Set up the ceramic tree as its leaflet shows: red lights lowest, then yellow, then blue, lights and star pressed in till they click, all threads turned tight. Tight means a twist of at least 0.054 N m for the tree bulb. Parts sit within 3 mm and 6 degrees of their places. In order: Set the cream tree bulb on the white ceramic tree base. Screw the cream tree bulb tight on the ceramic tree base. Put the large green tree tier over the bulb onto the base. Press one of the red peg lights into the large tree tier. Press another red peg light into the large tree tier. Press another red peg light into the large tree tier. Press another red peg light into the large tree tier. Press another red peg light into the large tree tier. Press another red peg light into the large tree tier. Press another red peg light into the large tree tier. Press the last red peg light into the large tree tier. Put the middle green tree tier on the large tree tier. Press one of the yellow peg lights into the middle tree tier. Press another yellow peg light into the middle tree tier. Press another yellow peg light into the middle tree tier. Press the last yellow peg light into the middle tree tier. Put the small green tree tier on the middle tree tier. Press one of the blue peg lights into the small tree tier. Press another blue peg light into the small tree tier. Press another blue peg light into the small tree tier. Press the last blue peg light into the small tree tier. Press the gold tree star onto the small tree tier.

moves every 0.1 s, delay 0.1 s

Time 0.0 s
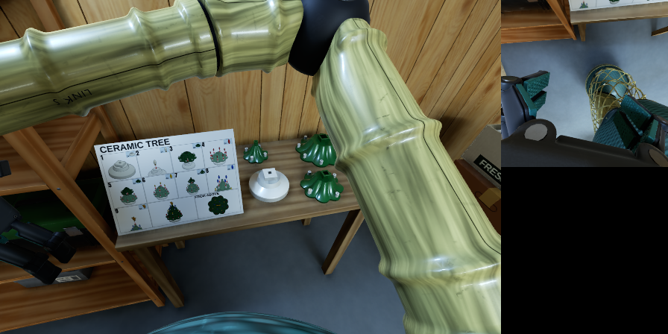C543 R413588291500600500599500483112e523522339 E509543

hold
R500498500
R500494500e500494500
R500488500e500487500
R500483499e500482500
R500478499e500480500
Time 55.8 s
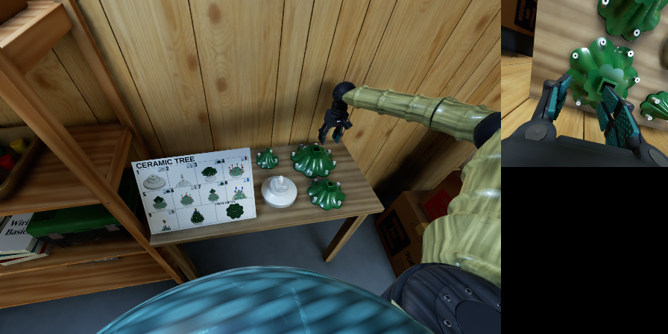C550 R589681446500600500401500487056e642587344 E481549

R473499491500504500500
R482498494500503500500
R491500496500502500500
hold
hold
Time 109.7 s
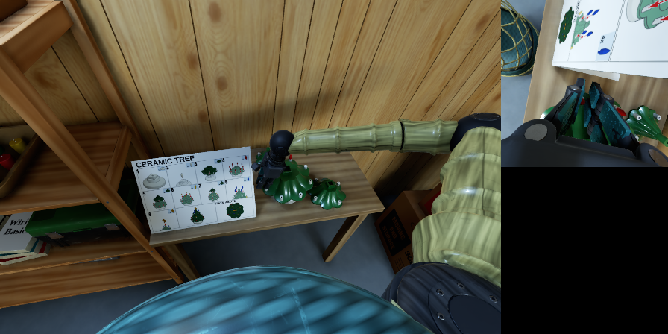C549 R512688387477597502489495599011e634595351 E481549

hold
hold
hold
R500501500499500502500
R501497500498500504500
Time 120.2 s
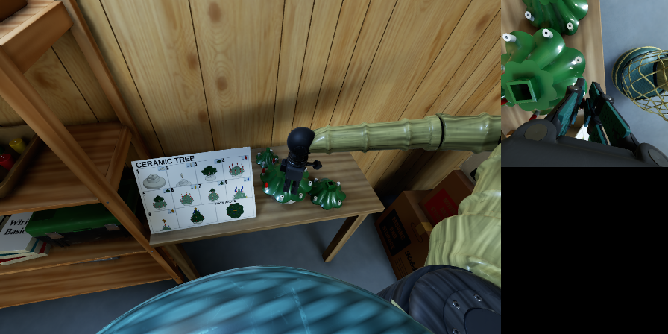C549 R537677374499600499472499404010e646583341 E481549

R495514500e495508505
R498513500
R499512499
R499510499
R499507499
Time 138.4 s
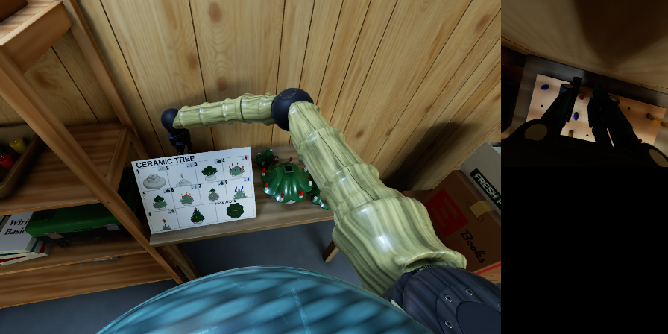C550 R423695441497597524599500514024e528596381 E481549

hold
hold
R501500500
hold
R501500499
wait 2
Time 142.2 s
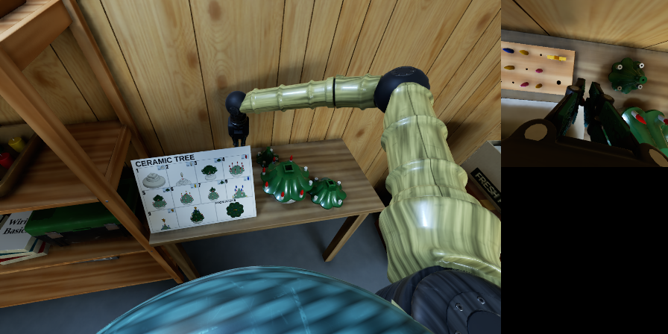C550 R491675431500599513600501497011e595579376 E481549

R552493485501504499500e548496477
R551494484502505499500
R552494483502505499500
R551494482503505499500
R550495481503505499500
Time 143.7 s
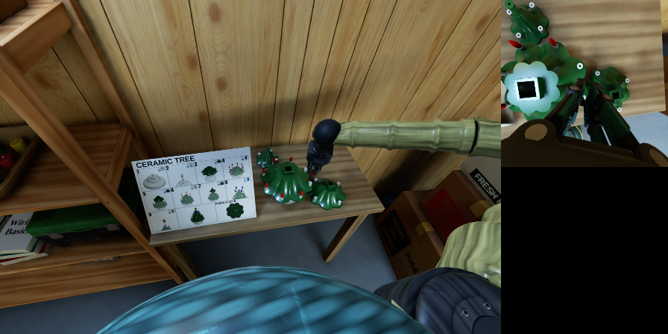C549 R563675397506597524596500473011e657580326 E481549

hold
hold
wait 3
R499499500
hold
hold
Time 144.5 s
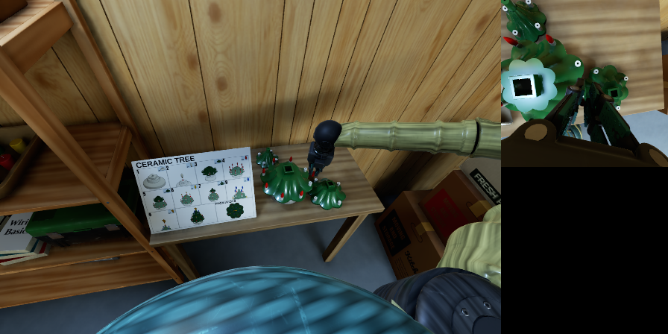C550 R563675396507597523596500473011e657580326 E481549

R500504499500501500500
R500508498
R500512498500501501500
R500514498
R499514499
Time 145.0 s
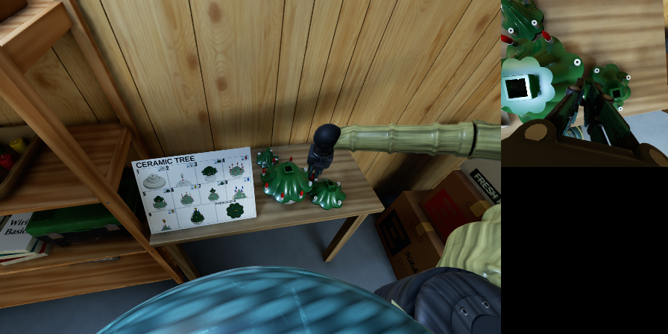C550 R563679396506597523596500471011e657580326 E481549

R499512499
R499509499e499505501
R500506500
R501505499501500502500
R502504499502500504500
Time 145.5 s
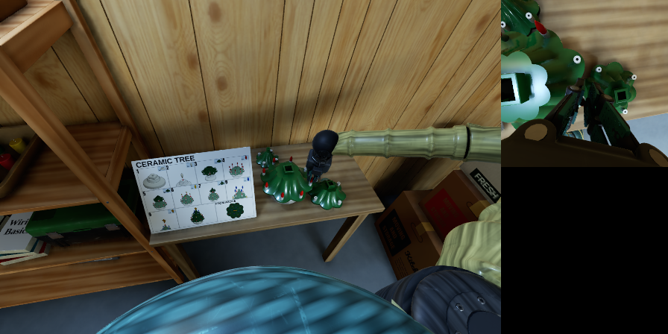C550 R563685395506597523596501471011e656582328 E481549

R502505499502500505500
R503505499501500505500
R502505499501500505500
R502506499501500504500
R501507499501500502500
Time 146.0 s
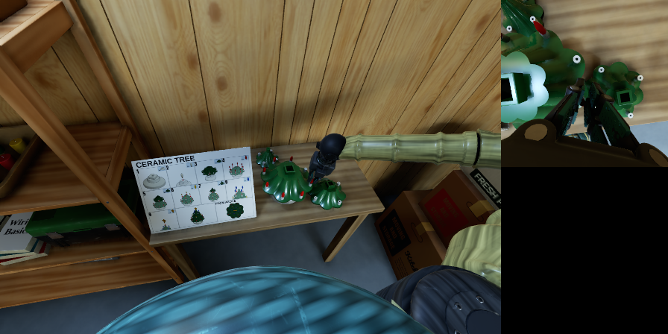C549 R565687395497597526595511472011e659583323 E481549

R500508499501500501500
R499508500
R499508500
hold
hold
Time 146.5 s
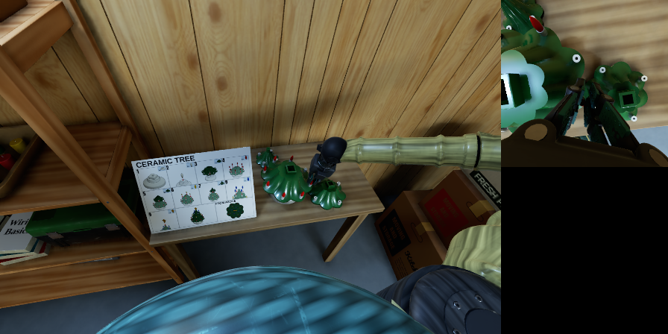C549 R565689395495596527595513472011e660583322 E481549

hold
R499500500499500498500
R498497500498500495500
R497496500498500494500
R497496501498500494500
R497498501499500495500
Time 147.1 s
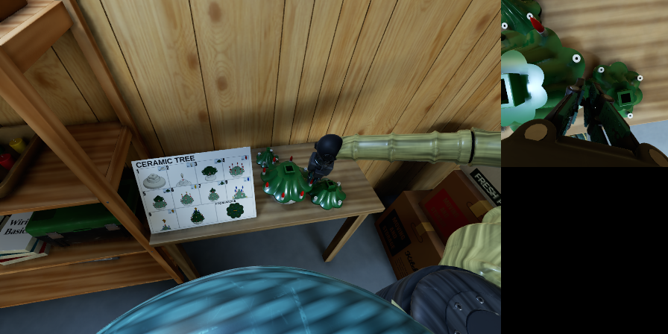C550 R564687395502597525596505472011e658583325 E481549

R498499500499500496510
R499499500499500498507
hold
hold
hold
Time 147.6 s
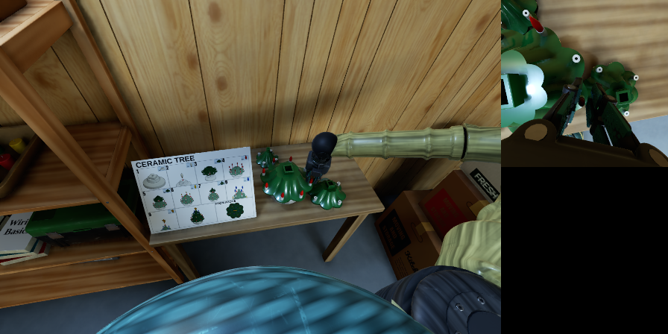C550 R564687396506597523596500472018e655582329 E481549

hold
R499489500
R497477500500500500506
R489469505498499500500
R478467511496497501500
R465474518494495501500e479494529
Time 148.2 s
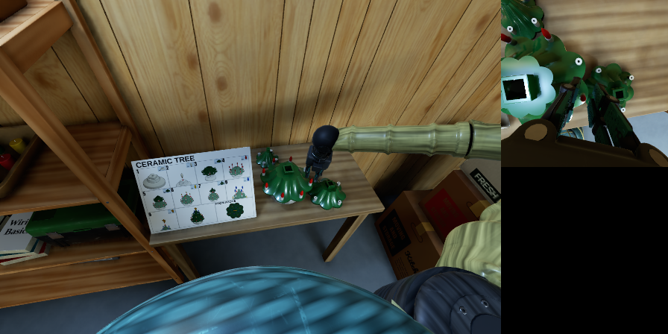C549 R561678397506597522596501472024e655580329 E481549

R457485522493495501500
R453494523494495501500
R452497523495495501500
R452502522494495501500
R452505523495495501500
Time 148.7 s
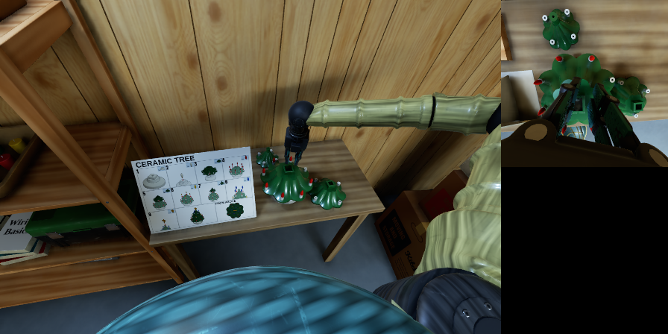C550 R539671408502599511598500481024e639576348 E481549

R452507523496495501500e457505533
R452508522496495501500e456508531
R453509520497495501500e455507528
R452508519498495501500e453507526
R451510516499495500500
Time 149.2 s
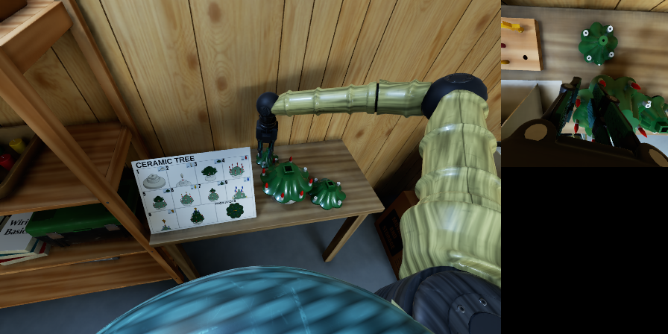C550 R513675421500600502600500491024e613579367 E481549

R450509514501496500500
R449509512502496501500
R449509509503496501500
R449510508504496500500
R448510508505496500500e455510511
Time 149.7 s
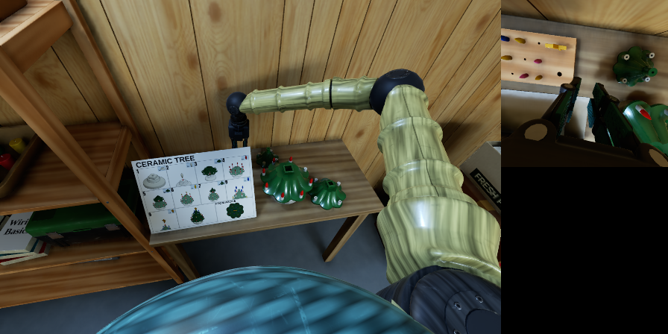C550 R486680429500600502600500499024e587582378 E481549

R448510507506497500500
R449510507506497501500
R449510507506497501500
R449510507506497501500
R449509507506497501500
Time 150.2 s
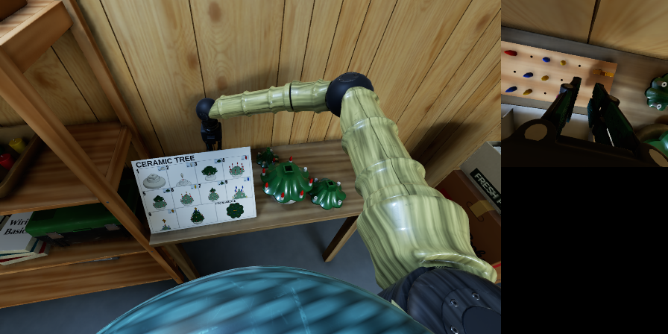C550 R457686433499599510600500505024e561587383 E481549

R449509507506497501500e454512499
R449510507506496500500
R449510507505496501500
R452509507505497501500
R459508506505497501500
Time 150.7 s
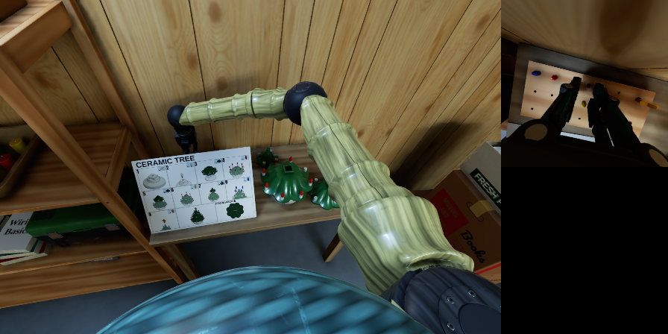C550 R429691437498598518599500512024e534593382 E481549

R469506504504498501500
R480503504503499501500
R491501502
R498500501
R501500500501500500500
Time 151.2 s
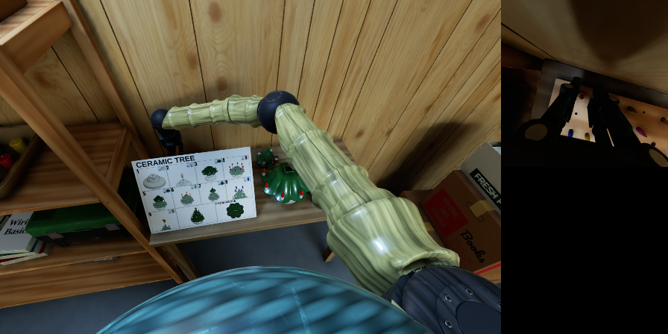C550 R414694439496597523599500515024e519597379 E481549

hold
R500501500
R500509501
R501518500
R501520500
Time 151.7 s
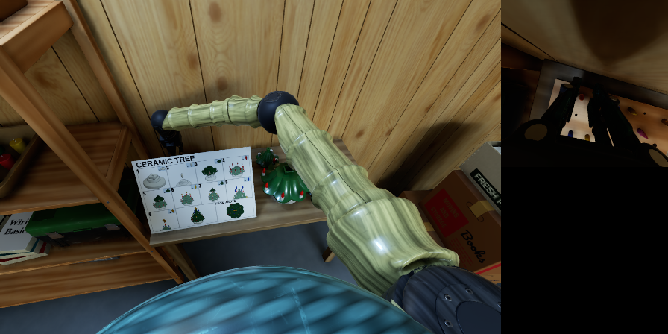C549 R414696440496597524599500515024e518598379 E481549

R500516500501499500500
R500508500
hold
hold
R500500499500500500476
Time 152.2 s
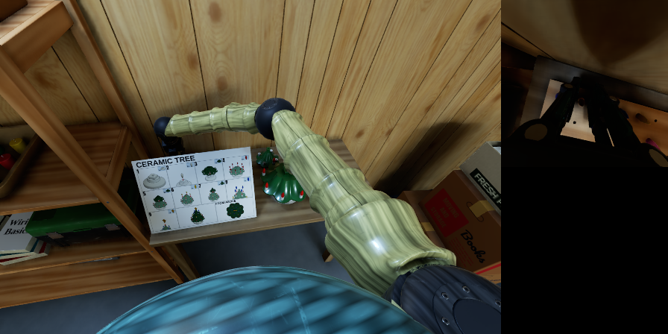C549 R414703440496597524599500516024e517601378 E481549

hold
R500500500
hold
hold
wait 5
R501489500
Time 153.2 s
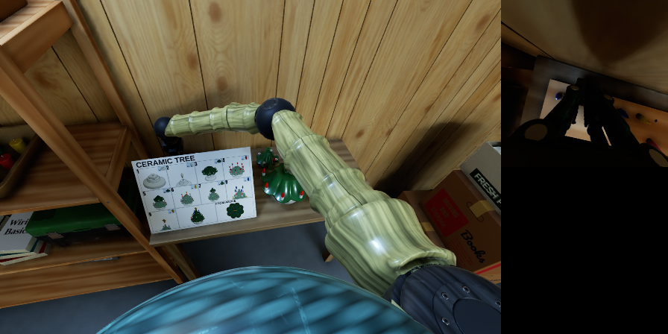C550 R414703440496597524599500516011e517601378 E481549

R502477499
R511467499e519483508
R522465498499499500500e531480510
R536472497498499500500
R547481495498499500500
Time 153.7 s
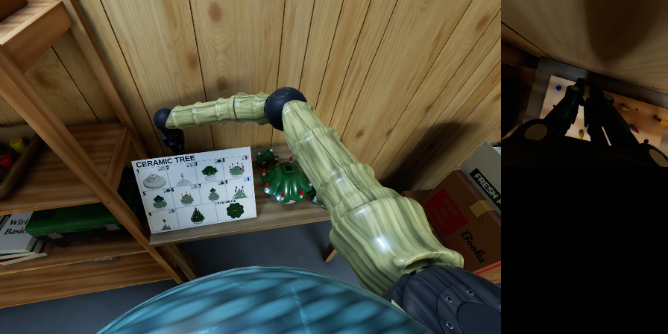C549 R419691439496597525599500516011e526594381 E481549

R552488494497498499500
R553490495497498499500
R553492495
R553492495498498500500e552492499
R554492494497498499500e552494496
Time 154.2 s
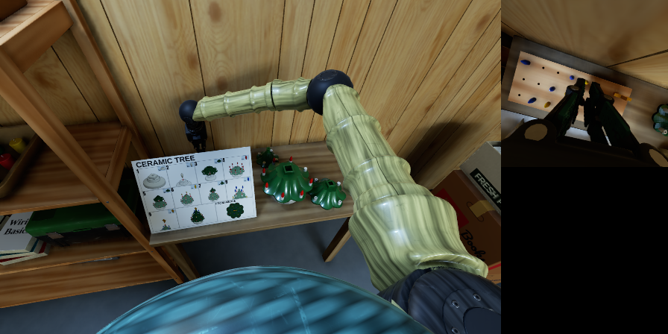C550 R446683436496597522598500519011e554584384 E481549

R554492494497498499500e550493494
R553492494497498499500e549491492
R553494494e548493490
R554493495498499499500e550492487
R553492494498498500500e549493485
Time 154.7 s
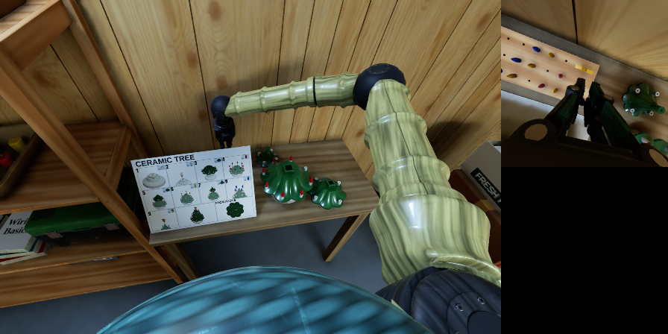C550 R475678433496598518597500522011e582579380 E481549

R553493493e549495483
R553493493
R553493492500499499500
R553494491
R552494491501500500500e547498473
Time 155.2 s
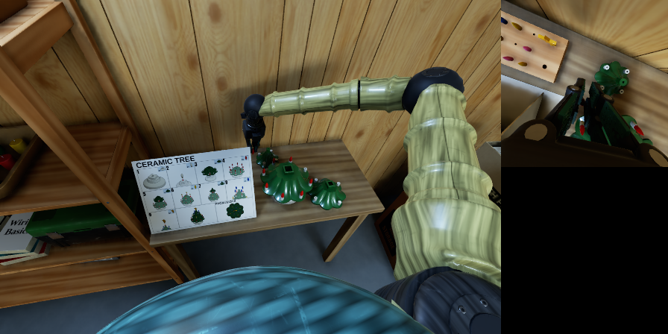C550 R505676429495598517597500525011e609577370 E481549

R552495490e546502471
R552497490502500500500
R552498489
R551501487502500500500
R551501487502501500500
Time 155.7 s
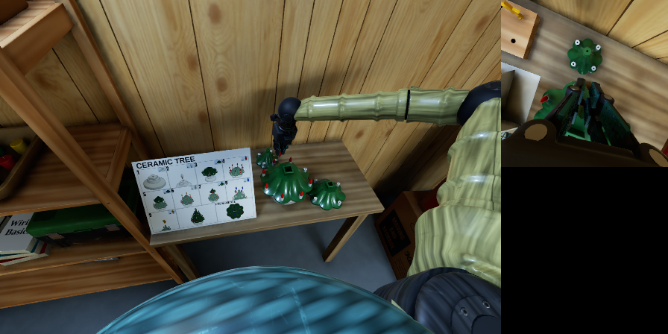C550 R533674423495598520597500525011e633577353 E481549

R547503486502501501500e535506464
R541504487e531507466
R531503489501500500500
R520501493
R509501496
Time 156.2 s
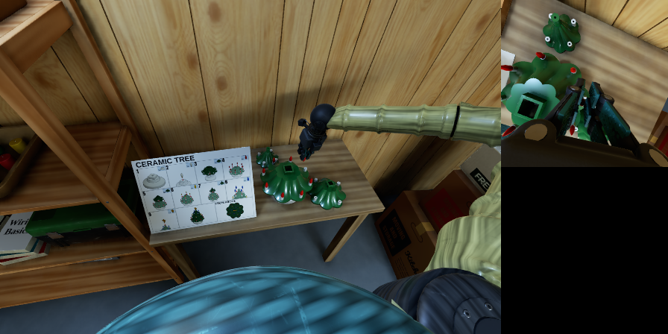C550 R557675416493597523597501524011e651578334 E481549

R502500499
hold
hold
R500504500
R500508499
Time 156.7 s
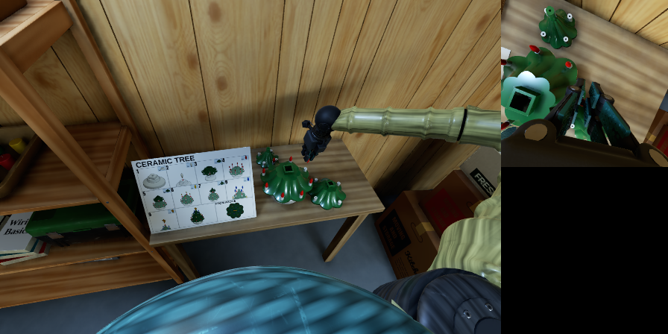C550 R560675415494597523597500524011e653578332 E481549

R499512499
R499514500
R500514500
R500512499
R499509499501501500500
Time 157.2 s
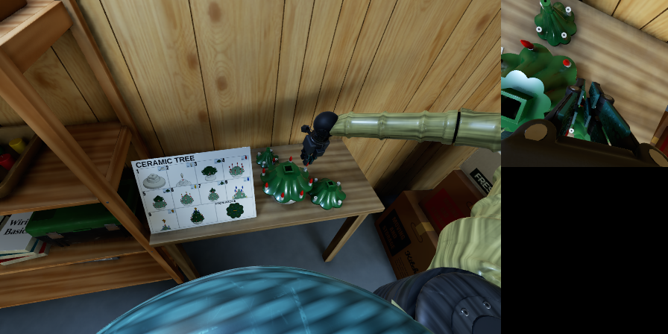C550 R560682415494597523597500524011e651579334 E481549

R499506499
R500505500499500501500
R501506501497500504500
R502505502497500505500
R502504501498500505500
